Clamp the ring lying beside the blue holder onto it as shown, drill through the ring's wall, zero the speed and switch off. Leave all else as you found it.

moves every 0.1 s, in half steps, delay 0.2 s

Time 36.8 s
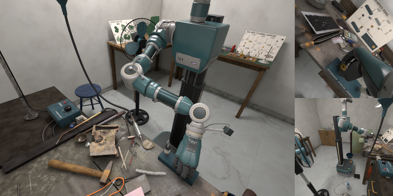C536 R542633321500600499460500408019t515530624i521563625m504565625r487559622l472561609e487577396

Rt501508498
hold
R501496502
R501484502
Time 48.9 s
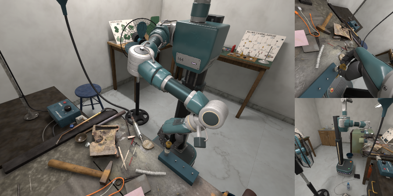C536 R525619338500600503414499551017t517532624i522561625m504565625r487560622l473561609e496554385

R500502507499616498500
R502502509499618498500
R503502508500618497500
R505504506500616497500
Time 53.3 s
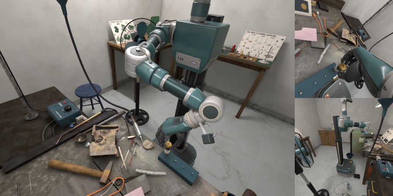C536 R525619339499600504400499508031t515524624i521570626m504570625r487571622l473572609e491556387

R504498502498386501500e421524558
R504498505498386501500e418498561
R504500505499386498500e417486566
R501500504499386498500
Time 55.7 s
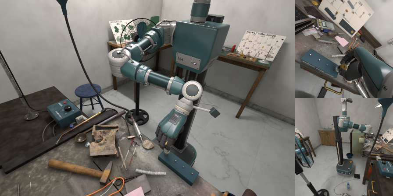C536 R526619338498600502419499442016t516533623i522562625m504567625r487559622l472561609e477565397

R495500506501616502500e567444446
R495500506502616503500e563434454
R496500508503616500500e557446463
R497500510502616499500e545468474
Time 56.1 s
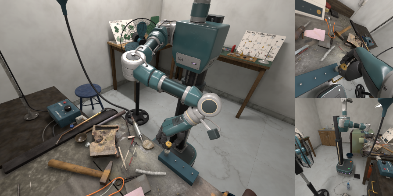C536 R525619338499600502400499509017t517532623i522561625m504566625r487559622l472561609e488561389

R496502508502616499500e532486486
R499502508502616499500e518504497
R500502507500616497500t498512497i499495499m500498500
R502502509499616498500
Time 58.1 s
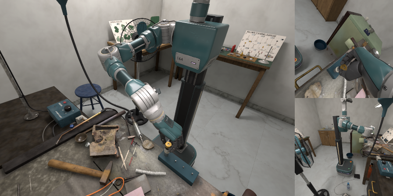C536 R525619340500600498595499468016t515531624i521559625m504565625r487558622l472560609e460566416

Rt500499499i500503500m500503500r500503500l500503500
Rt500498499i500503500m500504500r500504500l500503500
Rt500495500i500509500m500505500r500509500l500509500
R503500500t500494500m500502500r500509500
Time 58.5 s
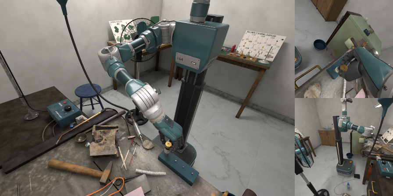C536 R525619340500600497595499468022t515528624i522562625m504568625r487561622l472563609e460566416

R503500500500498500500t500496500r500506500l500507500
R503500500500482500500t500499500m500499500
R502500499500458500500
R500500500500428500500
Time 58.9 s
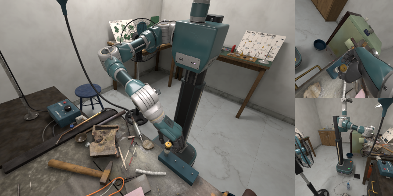C536 R525619340500600497595499470033t515523624i522570625m504571625r487570622l472572609e460566416

R500500500500404500500
R502500499500390500500
R500498497500384500500i499500500
R500498497501384502500
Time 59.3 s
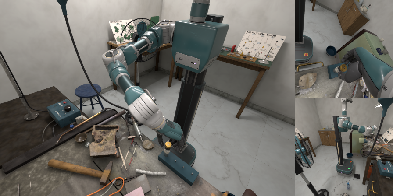C536 R525620340502600497597498523032t515523624i522570625m504570625r487570622l472573609e466567408

R502498499500384503500
R502498499500384503500
R500498500500384503500
R499498498500386503500
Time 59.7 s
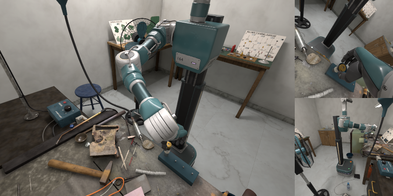C536 R525619340504600499551499586032t515523624i521570625m504570625r487570622l472573609e483562392

R499500498500386503500
R500498497500384503500
R502500499500384503500e514480492
R503500500501384502500e497488500
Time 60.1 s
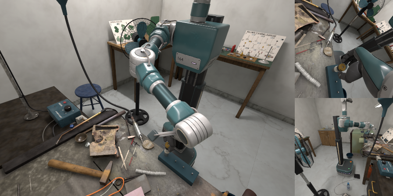C536 R525619339503600502474499597032t515523624i521570625m504570625r487570622l472573609e496557385

R503500500500384500500e477506509
R503498500500386500500e463514517
R504500502500386500500e452528526
R505500504500386500500e444528532
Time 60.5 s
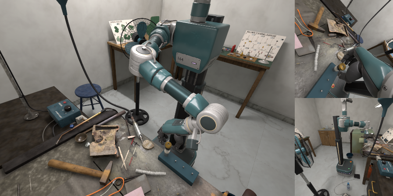C536 R525619339500600503408499538032t515523624i521570625m504570625r487570622l472573609e494555385

R505500504499386498500e434536542
R505498504497386500500e427536552
R502498503497386500500e423522557
R502500503498386501500e418498561
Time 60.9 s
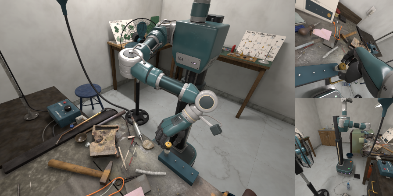C536 R526620339498600503405499470032t515523624i521570625m504570625r487570622l472573609e485560391

R502500503500386500500e417488566
R504500505500386500500
R502500506499386498500
R501500504499402498500
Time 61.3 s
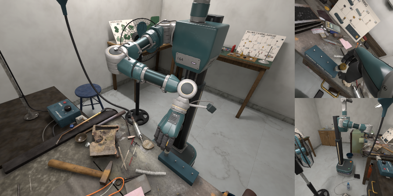C536 R526619339496600501455499411032t515523624i521570625m504570625r487570622l472573609e470561402

R500498503499426498500i500499500m500499500r500498500l500498500
R502500499500458497500t500506500i500493500m500493500r500494500l500495500
R502500499500482497500t500503500i500497500m500498500r500495500l500495500
Rt501504500l500496500
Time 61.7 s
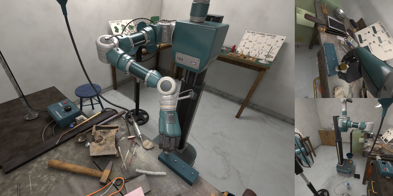C536 R526619340496600498516498401031t515524624i521569625m504570625r487569622l472572609e458554413

Rt501507498i500499499m500500499
Rt501511497i500496499m500498499
Ri500496499
Rt500506499i500496499m500496499r500497500l500497500
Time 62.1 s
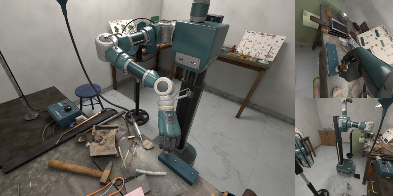C536 R526619340497600498520498402022t515531623i521566625m504569625r487565622l472567609e457552414

R502500499500512500500t500508498i500494499m501495499
R503500498500540500500t500506499i500496499
R503500498501570502500t500507498i500495499m500495499r500498500
R502500496501596502500l500499500
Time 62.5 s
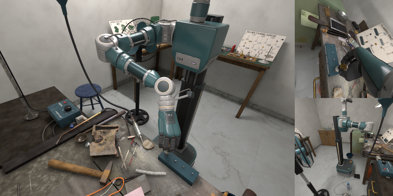C536 R526619340498600498509499400018t516533623i521564625m504568625r487562622l472564609e458554413

R500500497501610502500m500494499
R500500497501618502500t501508498i499495499
R499500498501618502500
R498500501501618502500t500509497i499494498e585528444
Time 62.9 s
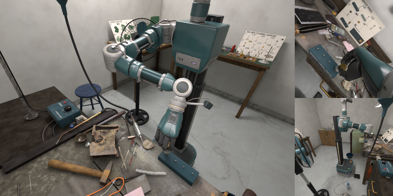C536 R526619339498600500449499414018t516533623i521564625m504567625r487561622l472563609e467560405

R497502502501618502500t500511497i499493498m500494498e581506448
R496502505502618503500t500513496i499492498e574464445
R495502506502618503500e566438448
R495500506501618502500e558436457
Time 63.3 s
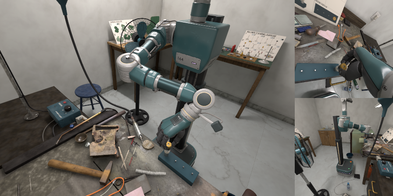C536 R526619338499600502402500479017t517533623i521564625m504567625r487561622l472563609e483566393

R496500508502618499500e549460471
R496502508502618499500e540478480
R497502510502618499500e524498492
R497502510500618500500e506514501
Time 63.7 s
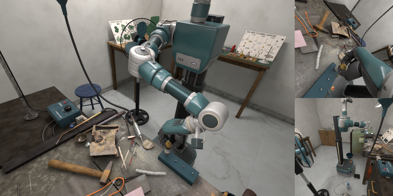C536 R525619338500600503418499557017t518533623i521563625m504566625r487561622l472563609e495555385

R499502508499618498500t498514496
R500504507499618498500
R502504509500618497500
R503504508500618497500
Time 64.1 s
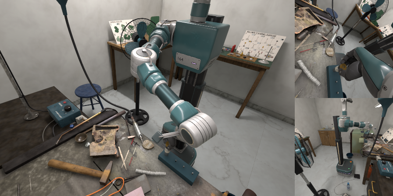C536 R524619339502600501496499600017t516532624i521563625m504566625r487561622l472563609e496558385

R505504506499620498500
R506504505499620498500t499515495i500495499
R509502506498614497500
R510502503498598497500
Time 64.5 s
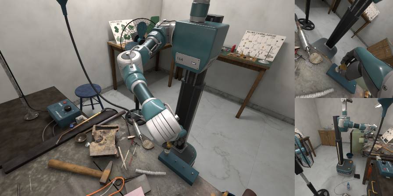C536 R524619340502600499571499570017t515532624i521561625m504565625r487561622l472563609e480563395

R511500502498574497500t502516495i499498499
R510500500499540498500
hold
hold
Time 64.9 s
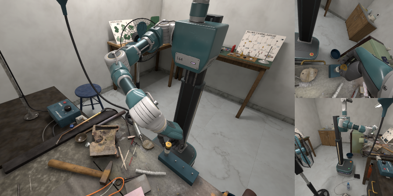C536 R524619340502600498596499527017t513531624i521560624m504565625r487561622l472563609e470566404

R509500498497522500500
R509500498497540500500t504517494i500498499m501496499
R509500498496534498500
hold
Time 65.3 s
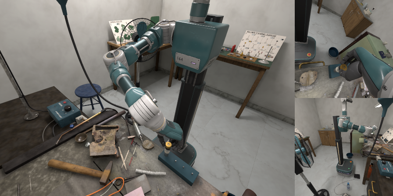C536 R524619340501600498599499516017t514531624i521561624m504565625r487561622l472563609e468567406

hold
hold
R509500498500522500500
R509500498500542500500
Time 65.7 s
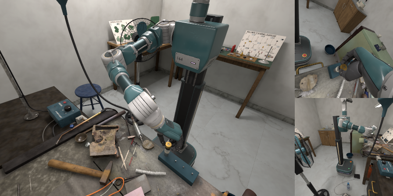C536 R524620340501600498600499505017t514532623i521561624m505565625r487561622l472563609e465567409

R509500498497534500500
Rt505516495
hold
hold
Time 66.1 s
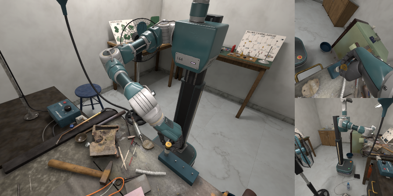C536 R525620340501600498599499486017t514532623i521560624m505566625r487561622l472563609e462567413

R506500498497524500500
R506498498497542500500
R506498498497534500500
Rt504518494i499497500m499494498r500498500l500498500
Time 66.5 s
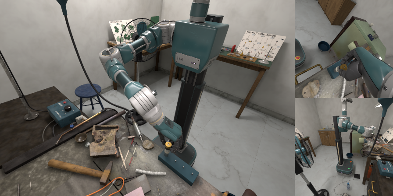C536 R525620340501600498596499472016t515532623i521560624m505566625r487561622l472563609e460566415

hold
hold
hold
R505498496498524501500
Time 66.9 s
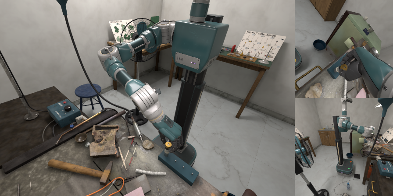C536 R525620341501600498594499466016t515532623i521560624m504566625r487559622l472561609e459566416

R504498495498542501500i500497499m501492498r500499500l501499500
R504498495497534500500
hold
R500498493496504501500t498514495i500499500m500491497r500499500l500499500
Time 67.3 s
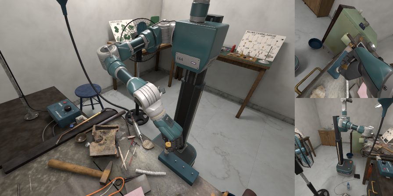C536 R526620341500600498587499451011t519536623i521558624m504565625r487559622l472561609e458565418

Rt496508497i500497499m500494498
Rt496507498r500499500l500499500
Rr500499500
R499500496498500501500t496505499i499500500m500495499r500501500l500501500
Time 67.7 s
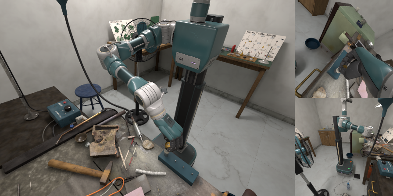C536 R526620341500600497585498448004t521541621i521555623m504563625r487558622l473559609e457565418

Rt495496501i500507502m500500499r500506500l499506501
Rt494486502i500513502m500506500r500511500l500509501
R496500495t494483502i501514502m500507500r500511500l500509500
Rt493483502m500507501r500509500l501508499
Rt496490501m500503500l500506499
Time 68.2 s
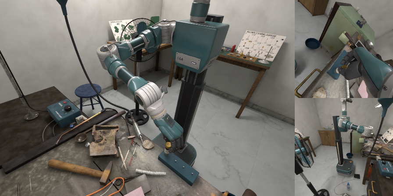C536 R526620340500600498585499448017t520533623i521564625m504567625r487565622l472566610e457565418

R503498500498490501500t499497500i500502500r500502500
R501498502500474500500t501501500i500501500
R502500499501454502500
R500500497501436502500
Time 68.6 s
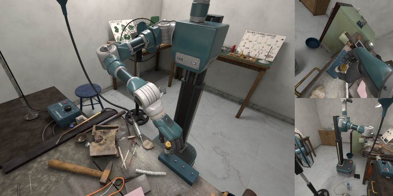C536 R525620340500600497587499451035t514521624i521571625m504571625r487572622l472573609e457564418

R502500499503424500500
R500500500503420500500
R500500500501420502500
R500498497501424502500
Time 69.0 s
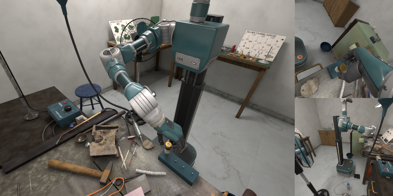C536 R525620340501600499600499495034t515522624i521571625m504571625r487572622l472574609e463566412

R502498499502434503500
R502500499502450503500
R500500500500470503500
hold
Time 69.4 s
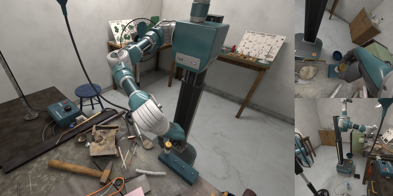C536 R525620340500600500590500543034t515522624i521571625m504571625r487572622l472574609e473565401

hold
R501500502500500500500
hold
hold
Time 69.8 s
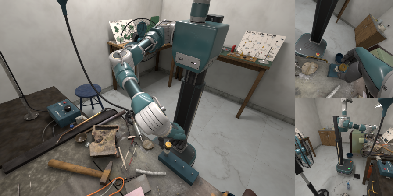C536 R524620340500600500586500551034t515522624i521571625m504571625r487572622l472574609e476564398

Rt500503500i500497500m500497500r500497500l500497500
Rt500509500i500491500m500492500r500491500l500494500
Rt500502500i500499500m500499500r500494500
Rt500508498i500496499m500498499r500494500l500494500
Rt499500500i500495500m500496500r500496500l500497500
Rt500499500i500495500m500496500l500496500
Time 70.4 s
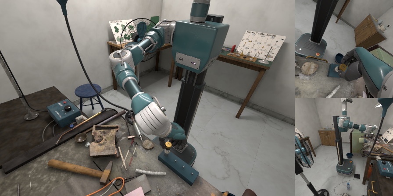C536 R525620339500600500586500551024t515527625i521565626m504566625r487565622l472569609e476564398

Ri500498500m500496500
Rt500505499i500498499m500501500r500497500l500495500
Rt501512497i500494498m500498499
Rt501518495i499491497m500496498
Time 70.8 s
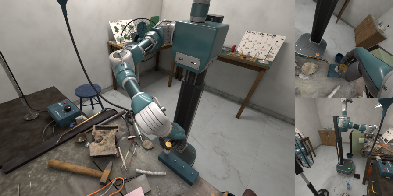C536 R525620340500600500586500551022t515526624i521563626m504564625r487561622l472564609e476564398

R503500500501502502500t501517495i499490497
R504498502501522502500i499489496
R504498502500540500500i499489497m501495499r500499500
R504498502499532498500t501517495
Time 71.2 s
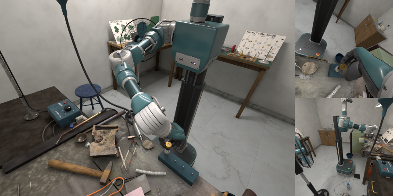C536 R524620340500600500586500551018t516530624i521562625m504564625r487559622l472560609e476564398

R503498500499514498500
R504500499
Rt505517495m500494497
hold
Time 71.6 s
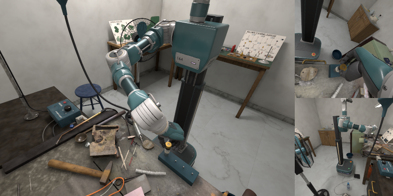C536 R524620340500600500594500533018t513530624i521561625m504564626r487558622l472560609e471565402

Rt502509498i500495499m500497499
Rt499500500i500501500m500500501
Rt500499500m500501501r500501500l500501500
Rt500499500i500502500m500502500r500502500l500502500
R503486500t500499500i500502500m500503500r500503500l500503500
R501460502t500498500i500503500m500503500r500504500l500504500
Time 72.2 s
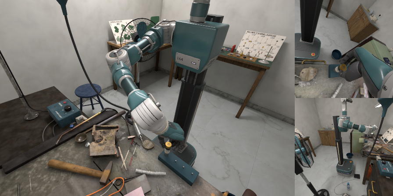C536 R525620340500600500594500533021t513528624i521562626m504565626r487558622l472560609e471565402

R487444510501494502500t501492500i500510500m500508500r500508500l499513500
R464448522500486500500t501490500i500512500m500509500r500513500l499515500
R434466539502474499500t502493500i500509500l500512500
R405486556502464499500r500509500l501505500
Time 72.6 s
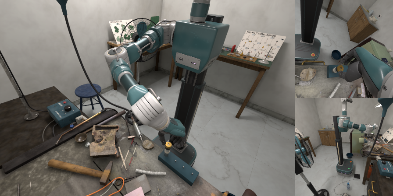C536 R524613340500600500594500534029t513525624i521567626m504569626r487563622l472567609e470561402

R387496566503456498500m500501499
R381500571503454498500
R382500570503452498500e461474544
R382502570503452498500e463448537
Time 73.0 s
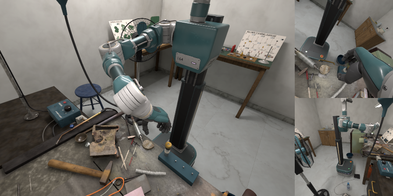C536 R506609350501600500584499555044t515518624i521576626m504576626r487576622l472578609e462558409

R382500570504452499500e466424538
R381500571504454499500e473414530
R381498571504454499500
R380498569504452499500e484438532
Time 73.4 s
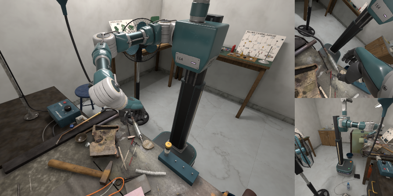C536 R482609364503600502561497579044t515518624i521576626m504576625r487576622l472578609e454549418

R381500571504452499500e485450534
R380498569503452500500
R382500570504452502500
R381498571504452502500
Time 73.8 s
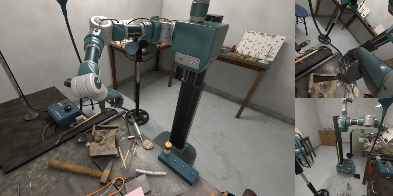C536 R458609378503600505533494594044t515518624i521576626m504576625r487576622l472578609e450536426

R382500570506452501500
R382498570504452502500
R381498568504452502500
R381500571504452502500
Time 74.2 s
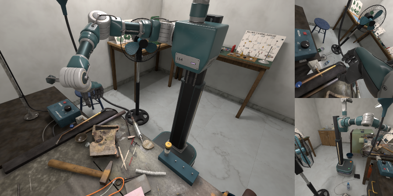C536 R434609393501600508501492600044t515518624i521576626m504576625r487576622l472578609e445533437

R381500571505452504500
R382498570504452505500
R382498570502452503500
R384498569502452503500e492514566
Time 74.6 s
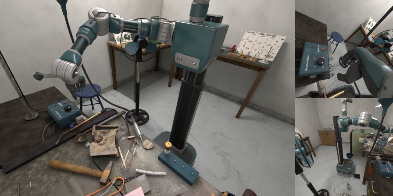C536 R409609407498599510468490594044t515518624i521576626m504576625r487576622l472578609e443532450

R396508562502458503500e495526564
R418522551502466503500e496538548
R445542533501476504500e497540527
R472558516e498536501
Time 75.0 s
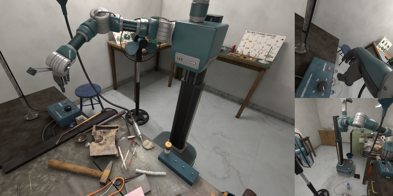C536 R386609420494599510441488580044t515518624i521576626m504576625r487576622l472578609e441533463

R492564506
R500562500501498502500
R503544500
R503520500
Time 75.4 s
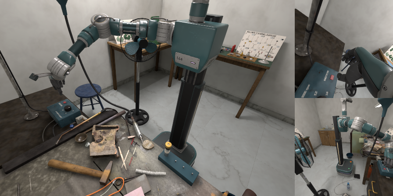C536 R378620425492599510433487573044t515518624i521576626m504576625r487576622l472578609e441540465

hold
hold
hold
hold
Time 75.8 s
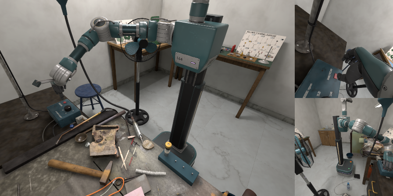C536 R378626425491599510433487573044t515518624i521576626m504576625r487576622l472578609e441543463

hold
hold
R504498499
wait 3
R502514509498500501500
R500530517500500503500
R500536517
